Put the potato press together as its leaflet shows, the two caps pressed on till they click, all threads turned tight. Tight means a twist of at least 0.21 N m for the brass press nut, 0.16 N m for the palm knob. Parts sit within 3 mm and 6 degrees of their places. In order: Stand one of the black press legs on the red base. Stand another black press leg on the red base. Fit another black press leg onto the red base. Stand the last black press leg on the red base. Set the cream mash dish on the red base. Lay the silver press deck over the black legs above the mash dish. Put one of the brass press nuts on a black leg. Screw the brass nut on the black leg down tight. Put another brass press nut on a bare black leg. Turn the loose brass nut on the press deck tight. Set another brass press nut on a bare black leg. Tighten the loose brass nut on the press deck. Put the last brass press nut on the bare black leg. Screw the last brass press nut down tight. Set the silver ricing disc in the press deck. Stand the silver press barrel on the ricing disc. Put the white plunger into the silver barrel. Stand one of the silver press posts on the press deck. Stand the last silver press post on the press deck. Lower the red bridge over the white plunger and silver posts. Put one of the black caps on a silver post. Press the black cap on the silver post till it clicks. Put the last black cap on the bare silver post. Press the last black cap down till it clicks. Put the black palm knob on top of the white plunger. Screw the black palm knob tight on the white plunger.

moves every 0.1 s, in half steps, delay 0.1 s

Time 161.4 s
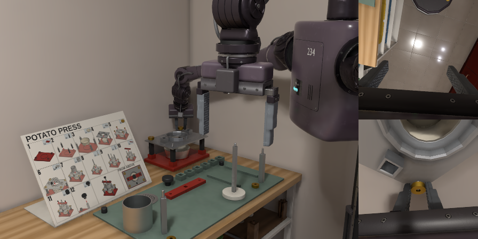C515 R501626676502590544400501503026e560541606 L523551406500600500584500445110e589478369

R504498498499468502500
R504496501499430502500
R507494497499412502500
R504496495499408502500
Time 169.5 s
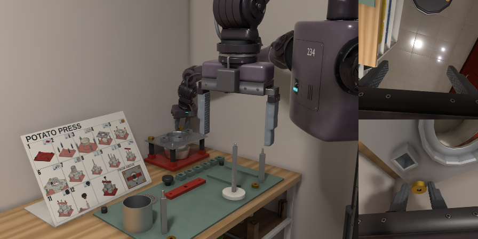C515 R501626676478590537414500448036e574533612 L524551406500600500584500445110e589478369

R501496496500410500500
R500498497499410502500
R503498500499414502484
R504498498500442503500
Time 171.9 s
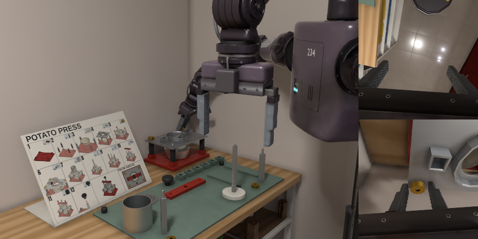C515 R501626676460590516464500407036e576531612 L523551406500600500584500445110e589478369

R502498497500474500500
R504498495500520500500
R505500496501562498500
R505500496501584498500
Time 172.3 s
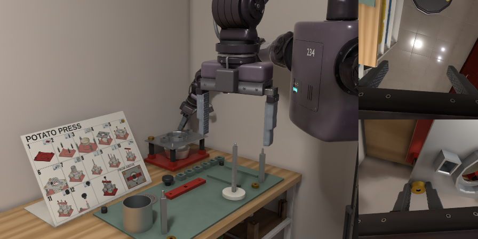C515 R501626676461590520455500411026e576530612 L523551406500600500584500445110e589478369

R505500496500590500492
R502500497499590502500
R501500498499588502500e459542488
R501500498500590500500
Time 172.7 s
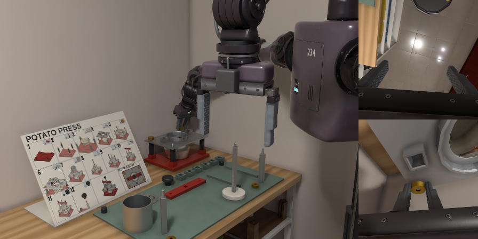C515 R501626676482590540409500459026e572535611 L523551406500600500584500445110e589478369

R501500498500590500510
R504500495500564500500
R504500495500530500500
R504500498499510502500
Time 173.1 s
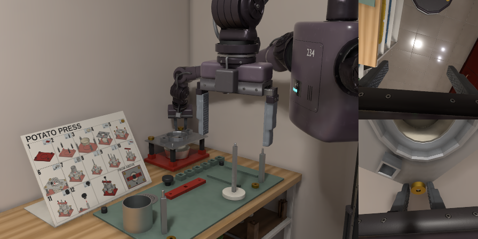C515 R501627676503590544400501506036e559543606 L523551406500600500584500445110e589478369

hold
hold
R502496497
hold
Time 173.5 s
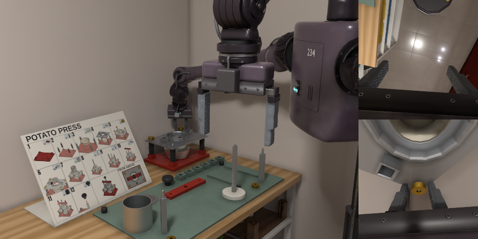C515 R501626676503590543400500506036e559543605 L524551406500600500584500445110e589478369

hold
hold
hold
R504494501502462501500
R503494500502424501500
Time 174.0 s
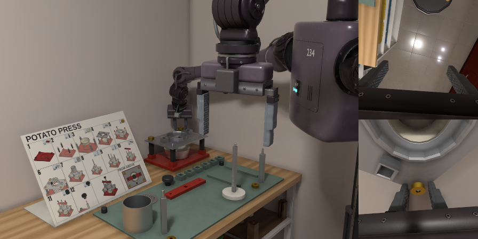C515 R500626676498590544400500495036e563541607 L523551406500600500584500445110e589478369

R507494497500410500500
R505496494500408500500
R504496495500408500500
R501498496498410499500
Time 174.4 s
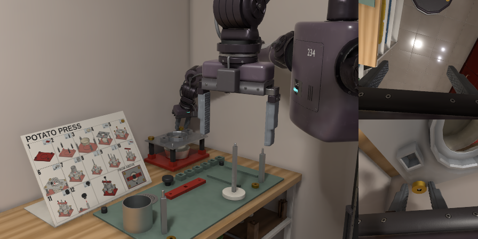C515 R501626676474590535420501439036e576530612 L524551406500600500584500445110e589478369

R500498497499410502500
R501498498499416502483
R504496498500446500500
R504498495500482500500
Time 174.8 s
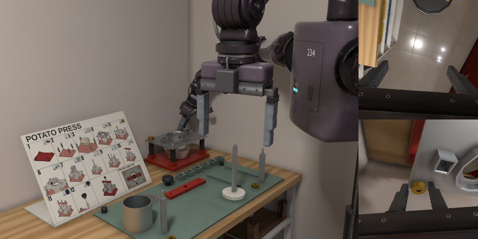C515 R501626676458590512471500404036e574533612 L523551406500600500584500445110e589478369

R505498496500530500500
R505498496500568500500
R504498495502584501500
R502498497502588501500
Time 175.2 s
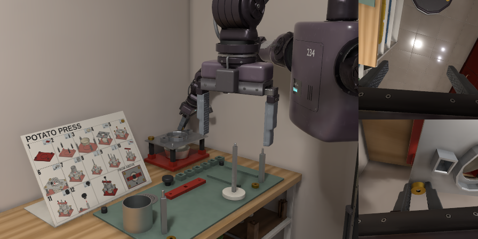C515 R501626676464590524445500417025e576530612 L523551406500600500584500445110e589478369

R501498498500590500494
R500498500499590502500e455548484
R502498501500590503500
R503498500502586501511
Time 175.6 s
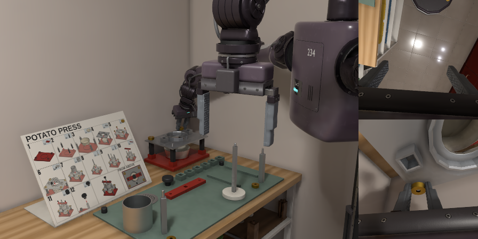C515 R501626676488590542405501470025e568539609 L523551406500600500584500445110e589478369

R502498497502558501500
hold
R503496500500472503500
R504494501500432503500
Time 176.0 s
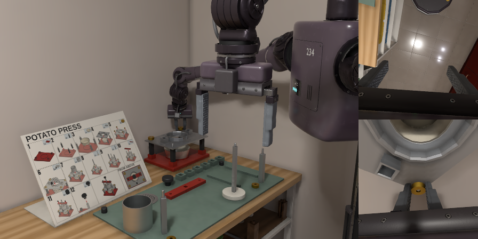C515 R500626676499590544400501496036e563542607 L523551406500600500584500445110e589478369

R507494500500412500500
R504496495498408499500
R502498494499408502500
R501498496499410502500
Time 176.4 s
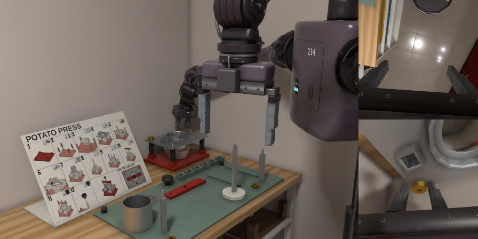C515 R501626676472590533424501434036e576530612 L524551406500600500584500445110e589478369

R501498498500412500500
R503496500500416500484
R504498498499440502500
R504498495499474502500
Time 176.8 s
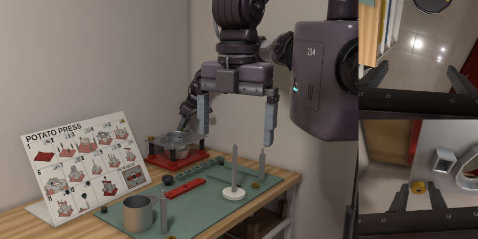C515 R501626676458590512473500404036e574533612 L523551406500600500584500445110e589478369

R504498495500520500500
R504498495501560498500
R504498495503580500500
R504498498502586501500
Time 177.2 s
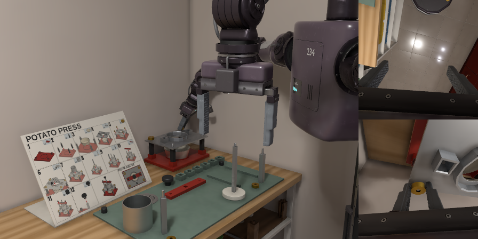C515 R501626676463590523449500414027e576530612 L523551406500600500584500445110e589478369

R504498498499590502500
R503498500499590502492
R503498500500590500500e442556478
R503498500500590503510
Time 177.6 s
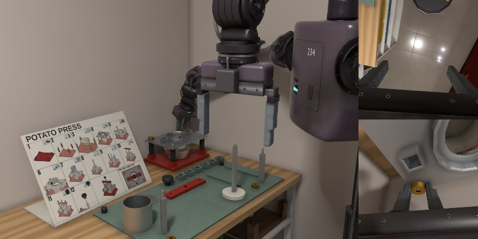C515 R501626676485590541406501466027e569538610 L523551406500600500584500445110e589478369

R502498497502568501509
R502498497500532500500
R503498500499486502500
R504496501499442502500
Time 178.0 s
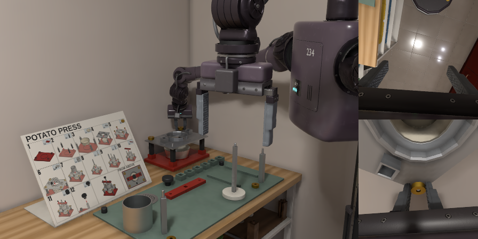C515 R501626676503590544400501503027e562543607 L523551406500600500584500445110e589478369

R506494499499416502500
R504494498500410500500
R502496497500408500500
R501498496499408502500
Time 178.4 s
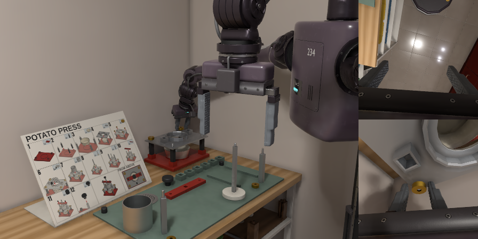C515 R501626676477590537416501446036e575532612 L524551406500600500584500445110e589478369

R501496496499408502500
R502496497500410500484
R504498498502432501500
R502498497500466503500
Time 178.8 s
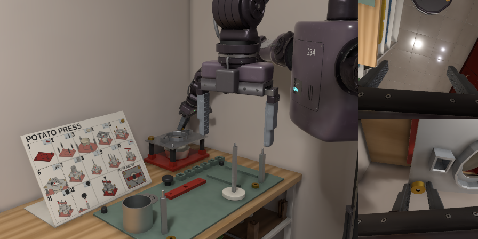C515 R501626676459590514468500405027e575533612 L523551406500600500584500445110e589478369

R502500497500512500500
R502500497501556498492
R505502496500580500500
R505502496500590500500
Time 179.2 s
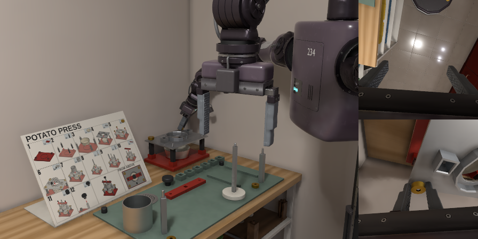C515 R501626676462590522451501413026e576530612 L524551406500600500584500445110e589478369

R502502497498592499500
R501502498499590502500e464544489
R503502500499590502500
R503502500500592503500
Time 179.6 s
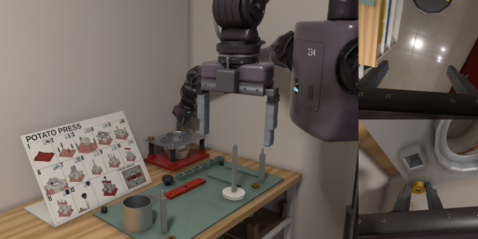C515 R501626676484590541407501463026e569538610 L523551406500600500584500445110e589477369

R502502497499574502510
R504502495499538502500
R504502495499512502500
hold
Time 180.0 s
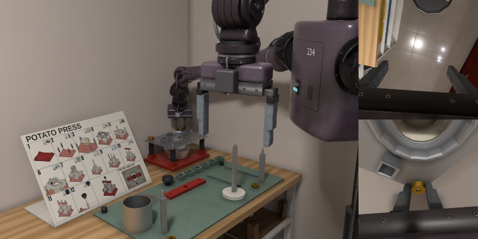C515 R501626676503590544400501505026e560543605 L523551406500600500584500445110e589478369

hold
hold
hold
hold
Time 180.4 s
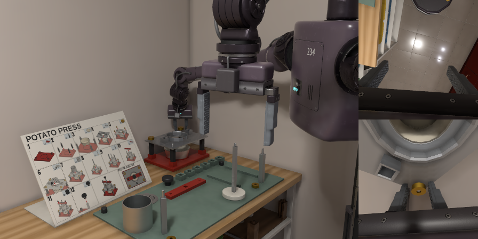C515 R501627676503590543400500505036e560544605 L523551406500600500584500445110e589478369

hold
hold
R503494502502464501500
R502494501502426501500
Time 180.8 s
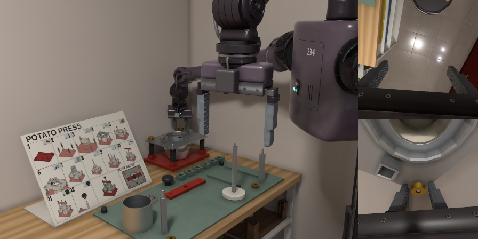C515 R501627675501590544400500502036e563542607 L523551406500600500584500445110e589478369

R507494497500410500500
R506496495500408500500
R504496495500410500500
R501498496500410500500
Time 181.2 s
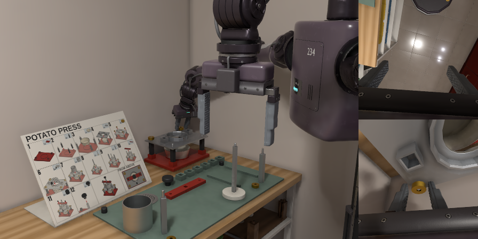C515 R501626676474590535420501440036e576530612 L524551406500600500584500445110e589478369

R501498498499410502500
R504498498499416502483
R502496497500444500500
R502496497500482500500
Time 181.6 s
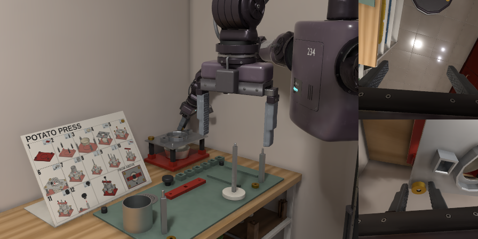C515 R501626676458590513471500404036e574534612 L523551406500600500584500445110e589478369

R504498495500530500500
R504500495500568500500
R505500496500584500500
R504500495500588500500
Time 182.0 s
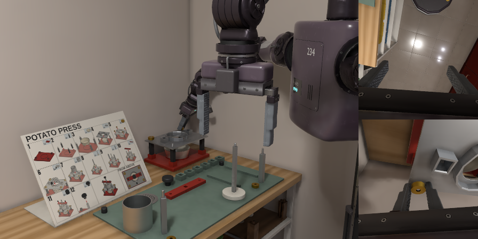C515 R501626676464590524445500417027e576530612 L524551406500600500584500445110e589478369

R502500497500590500492e473530493
R501500498499590502500
R503500500499592502500
R504500498499588502510
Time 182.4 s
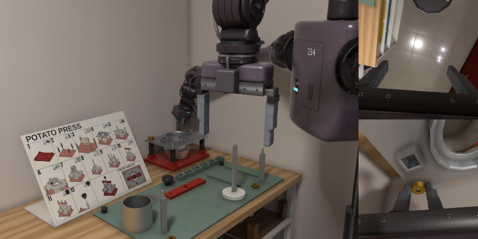C515 R501626676487590542405501470027e568539609 L523551406500600500584500445110e589478369

R504500495499558502509
hold
R503498500499472502500
R503496500499432502500
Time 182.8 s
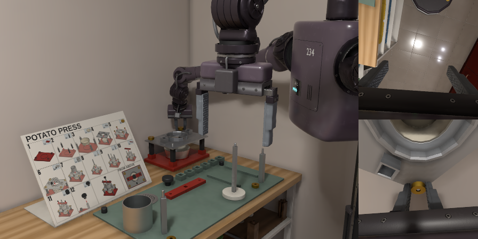C515 R501626676501590544400501502028e563542607 L523551406500600500584500445110e589478369

R506496499500412500500
R504496495500408500500
R501496496499408502500
R501498496499408502500
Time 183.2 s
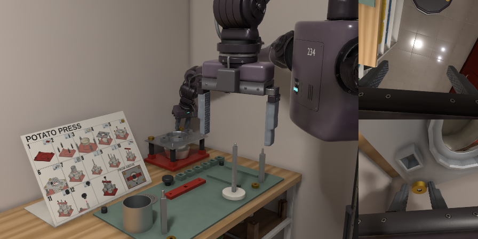C515 R501626676475590536419501441036e576531612 L524551406500600500584500445110e589478369

R502498497499408502500
R504496498500414500484
R503496500500442500500
R502498497
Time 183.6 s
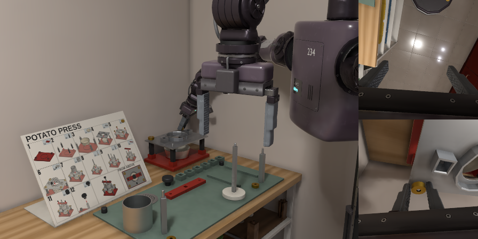C515 R501626676459590513471500404025e574533612 L523551406500600500584500445110e589478369

R502500497500526500500
R502500497500566500494
R502502497502584501500
R502502497500588500500
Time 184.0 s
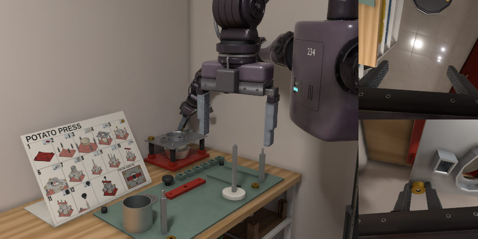C515 R501626676464590524446501416025e576530612 L524551406500600500584500445110e589478369

R501502498499590502500
R501502498499590502500e458544487
R502500501499590502500
R502500501499588502511
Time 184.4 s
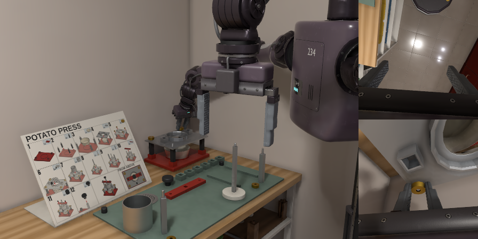C515 R501626676487590542405501468025e568539609 L523551406500600500584500445110e589478369

R502502497500562503500
R502502497502526501500
R503500500500478503500
R506492502499436502500
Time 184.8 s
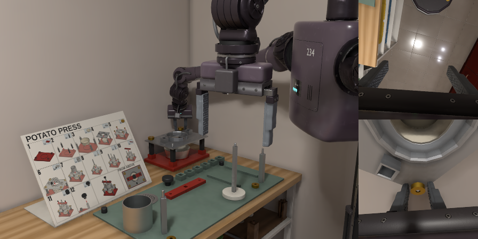C515 R500627676501590544400501502036e563542607 L523551406500600500584500445110e589478369

R508492499500414500500
R504494495499410502500
R502496494499410502500
R501498496500408500500
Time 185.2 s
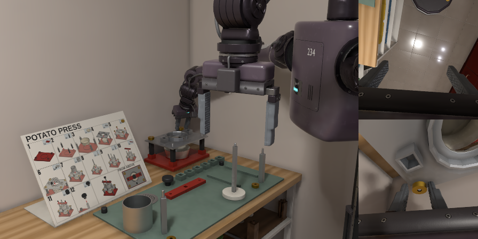C515 R501626676472590534423500436036e575531612 L524551406500600500584500445110e589478369

R500498497500410500500
R501498498499414502484
R504498498499438502500
R504498495500472500500
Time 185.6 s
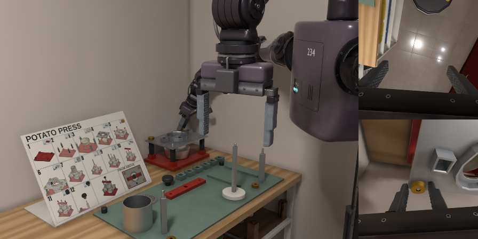C515 R501626676458590512473500404036e574533612 L523551406500600500584500445110e589478369

R504498495500520500500
R504498495500562500500
R505500496500584500500
R504500495500590500500
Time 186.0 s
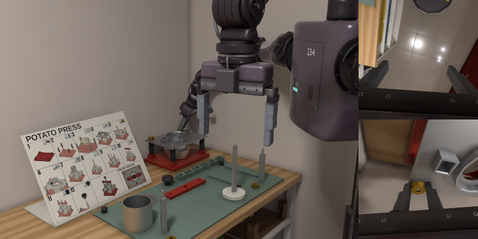C515 R501626676463590523448500415026e576530612 L523551406500600500584500445110e589478369

R502500497500590500492
R501500498499590502500e461544486
R503500500499590502500
R503500500499588502510
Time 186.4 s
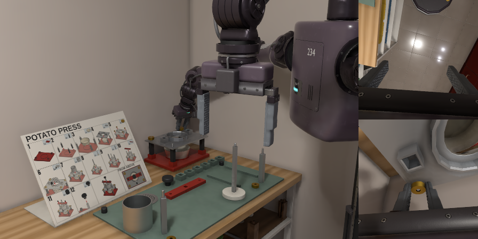C515 R501626676490590543403501475026e568538610 L523551406500600500584500445110e589478369

R504500495499564502500
R504500495499530502500
R502500497500510503500
hold
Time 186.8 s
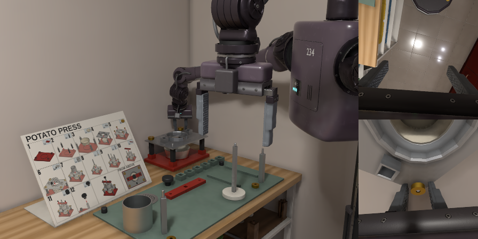C515 R501627676503590544400501505036e560543605 L523551406500600500584500445110e589478369

hold
R502496497
hold
hold
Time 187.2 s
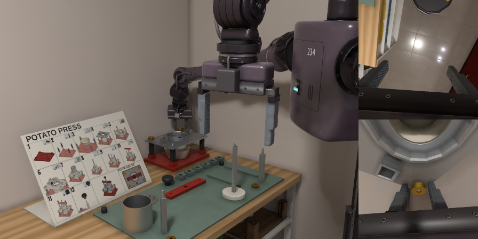C515 R501627675503590544400500506036e560543605 L524551406500600500584500445110e589478369

hold
hold
R504494501500462500500
R504494501500424500500
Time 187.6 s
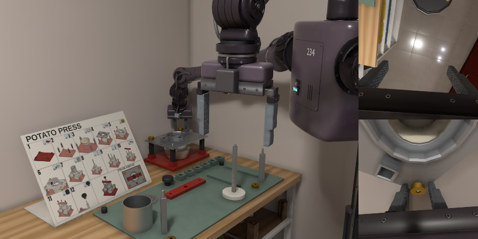C515 R500627676498590544400500495036e563542607 L523551406500600500584500445110e589478369

R507494497500410500500
R504496495500410500500
R502496497500410500500
R501498496499408502500
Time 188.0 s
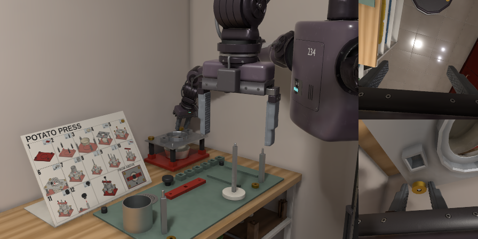C515 R501626676471590533426501433036e576531612 L524551406500600500584500445110e589478369

R501498496499410502500
R502498497500416500483
R504496498500444500500
R502498497499482502500
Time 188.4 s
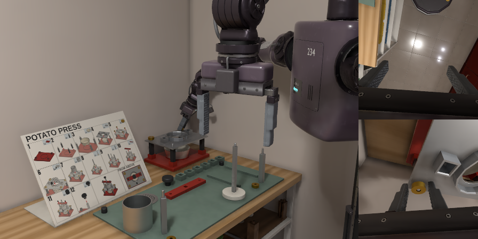C515 R501626676458590511474500403036e574534612 L523551406500600500584500445110e589478369

R502498497500530500500
R505500496501568498500
R505502496500586500500
R504502498500590500492
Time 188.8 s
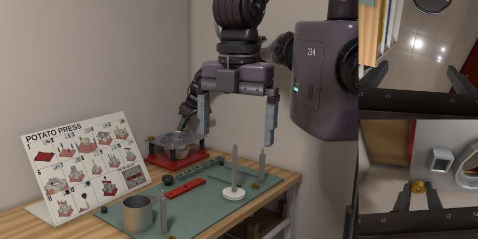C515 R501626676466590527438500422027e576530612 L524551406500600500584500445110e589478369

R502502497500590500500e473532493
R502500497499590502500
R501500498499590502500
R504500498499586502510
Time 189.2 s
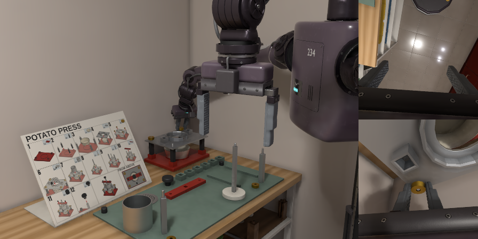C515 R501626676491590543402501478027e568539609 L523551406500600500584500445110e589478369

R504500495499558502509
hold
R504500498499474502500
R504496501500432500500
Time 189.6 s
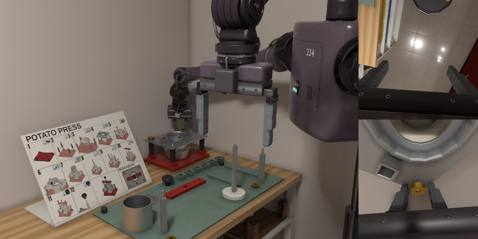C515 R501627676495590544401500489036e563542607 L523551406500600500584500445110e589478369

R506494499500412500500
R504494495499408502500
R502496494499410502500
R499496494500410500500
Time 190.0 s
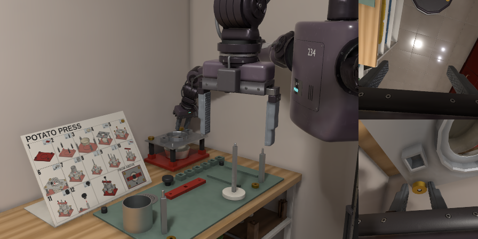C515 R501626676471590533424500435036e576531612 L524551406500600500584500445110e589478369

R500498497500410500500
R503498500500414500484
R504498498499442502500
R504496495499478502500
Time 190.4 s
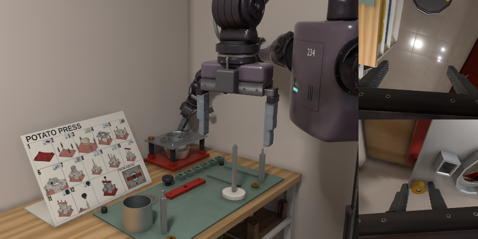C515 R501627676457590511475499403034e574534612 L523551406500600500584500445110e589478369

R504498495501524498500
R505498496501564498500
R505500496500584500500
R504500498500590500500
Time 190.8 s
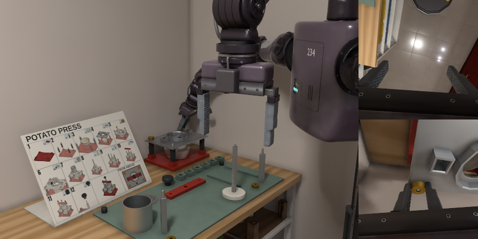C515 R501627676468590530433500426025e576530612 L524551406500600500584500445110e589478369

R502500497500590500494
R501500498500590500500e457544484
R503500500499590502500
R503500500499588502511
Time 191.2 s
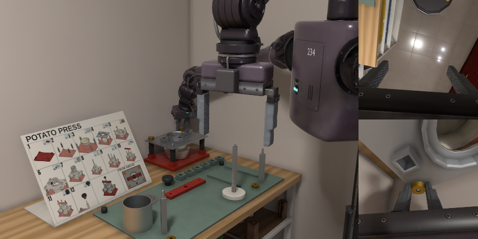C515 R501627676491590543403501477025e568538609 L523551406500600500584500445110e589477369

R504500495500562500500
hold
R504498498500476503500
R504494501500436503500
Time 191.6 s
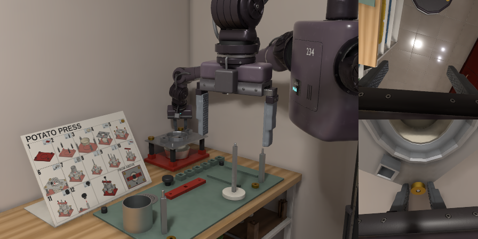C515 R501627676499590544400501496036e563542607 L523551406500600500584500445110e589478369

R506492499499414502500
R504496495497408500500
R502498494499408502500
R499498494499408502500
